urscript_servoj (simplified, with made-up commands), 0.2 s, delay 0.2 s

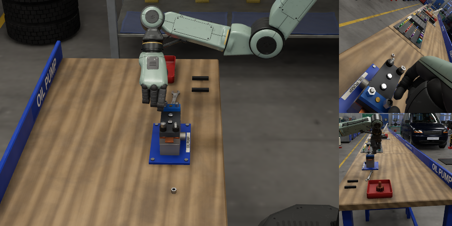R joints 6 23 80 38 -105 -88, 590 70 928, 1 0 -100, -5 100 0, 6, tips 22 37 129, 25 72 131, 8 52 84, -14 49 74. Torso joints 759. Base. Camera 471 1494 1859, 5 -83 -56, -100 -5 -2
servoj([0.0971, 0.4050, 1.4015, 0.6662, -1.8394, -1.5444])
rq_move(242)
set_thumb([0.022, 0.037, 0.129])
set_index([0.025, 0.072, 0.131])
set_middle([0.008, 0.052, 0.084])
set_ring([-0.014, 0.049, 0.074])
set_torso([0.759])
set_base([0.000, 0.000, 0.0000])

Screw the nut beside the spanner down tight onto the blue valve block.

servoj([0.1284, 0.3505, 1.4849, 0.6721, -1.8799, -1.5465])
rq_move(245)
set_thumb([0.023, 0.040, 0.129])
set_index([0.024, 0.074, 0.130])
set_middle([0.008, 0.052, 0.088])
set_ring([-0.014, 0.048, 0.079])
set_base([0.000, 0.000, -0.0008])
